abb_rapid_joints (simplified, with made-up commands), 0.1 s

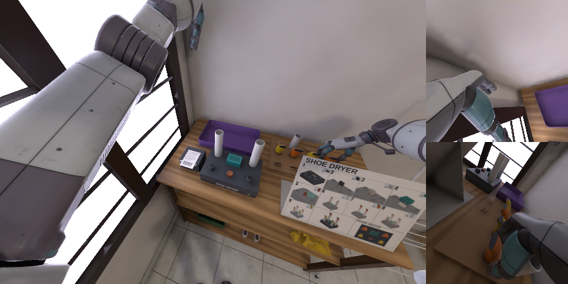R joints 86 70 -107 55 145 -66 -104, 594 -695 68, 0 -1 -100, 39 92 -1, 62, tips 21 17 153, 34 99 155, 9 99 155. L joints 106 -5 -36 28 22 -101 13, 924 47 549, -26 23 -94, -96 -4 26, 119, tips 21 14 152, 30 -130 154, 6 -130 154. Torso joints 551. Base. Camera 132 -4 712, 69 -3 -72, -5 -100 0
T_ROB_R: MoveAbsJ [86.4,70.2,-106.8,54.5,145.4,-65.8,-104.1], v10, fine, tool0;
T_ROB_R: g_MoveTo 61.8;
T_ROB_R: Set_thumb [21.1,16.7,153.0];
T_ROB_R: Set_index [33.9,98.9,155.0];
T_ROB_R: Set_middle [8.6,98.9,154.6];
T_ROB_L: MoveAbsJ [105.8,-4.8,-35.8,28.5,21.6,-100.7,13.0], v10, fine, tool0;
T_ROB_L: g_MoveTo 119.0;
T_ROB_L: Set_thumb [21.4,13.6,151.9];
T_ROB_L: Set_index [29.9,-129.6,153.6];
T_ROB_L: Set_middle [5.8,-130.1,154.5];
Set_torso [551.3];
Set_base [0.0,0.0,0.0];

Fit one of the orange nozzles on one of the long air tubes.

T_ROB_R: MoveAbsJ [84.4,69.3,-106.0,53.2,146.2,-65.3,-105.4], v150, fine, tool0;
T_ROB_R: g_MoveTo 61.9;
T_ROB_R: Set_thumb [21.0,16.8,153.0];
T_ROB_R: Set_index [33.9,99.1,155.0];
T_ROB_R: Set_middle [8.6,99.1,154.6];
T_ROB_L: MoveAbsJ [105.8,-4.8,-35.8,28.6,21.6,-100.7,13.0], v10, fine, tool0;
T_ROB_L: Set_thumb [21.4,13.5,151.9];
Set_base [0.0,-0.1,0.0];
